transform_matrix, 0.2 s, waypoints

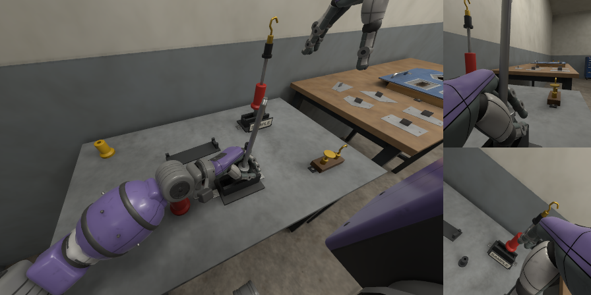R 384 -400 341, 0 0 -100, 100 0 0, 96, tips 15 -12 123, 21 106 124, 4 106 125, -13 107 122. L 363 -237 69, -34 -65 -68, -51 74 -45, 0, tips 17 -36 122, 25 -55 126, 5 -46 121, -10 -42 58. Base. Camera 189 -39 425, 61 -33 -72, -48 -88 0
right matrix: 0.000 1.000 0.000 0.384 1.000 0.000 0.000 -0.400 0.000 0.000 -1.000 0.341; gripper: 0.096; thumb: 0.015 -0.012 0.123; index: 0.021 0.106 0.124; middle: 0.004 0.106 0.125; ring: -0.013 0.107 0.122
left matrix: -0.791 -0.509 -0.339 0.363 -0.196 0.736 -0.649 -0.237 0.580 -0.447 -0.681 0.069; gripper: 0.000; thumb: 0.017 -0.036 0.122; index: 0.025 -0.055 0.126; middle: 0.005 -0.046 0.121; ring: -0.010 -0.042 0.058
base: 0.000 0.000 0.000

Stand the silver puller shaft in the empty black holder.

right matrix: 0.000 1.000 0.000 0.384 1.000 0.000 0.000 -0.399 0.000 0.000 -1.000 0.341
left matrix: -0.793 -0.508 -0.338 0.364 -0.197 0.737 -0.646 -0.237 0.577 -0.446 -0.684 0.070; gripper: 0.048; thumb: 0.015 -0.003 0.122; index: 0.024 -0.077 0.125; middle: 0.007 -0.072 0.125; ring: -0.010 -0.038 0.065
